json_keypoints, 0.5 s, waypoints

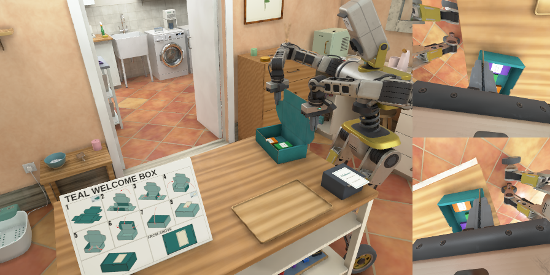R 382 -220 188, -6 3 -100, -99 -11 6, 2. L 367 99 188, -6 -4 -100, 100 -1 -6, 2. Base. Camera 1062 1075 800, -18 -85 -49, -97 24 -6
{"right": {"points": [389.7, -223.5, 308.0, 393.3, -218.8, 187.6, 371.5, -221.2, 188.9]}, "left": {"points": [373.6, 103.7, 308.0, 377.8, 99.2, 187.6, 355.9, 99.5, 188.9]}, "base": [0.0, 0.0, 0.000]}

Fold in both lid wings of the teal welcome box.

{"right": {"points": [412.6, -213.7, 308.0, 413.4, -204.2, 187.9, 397.5, -216.3, 188.5]}, "left": {"points": [398.3, 97.0, 308.0, 399.7, 88.2, 187.9, 382.6, 98.6, 188.6]}, "base": [0.0, -0.1, 0.000]}
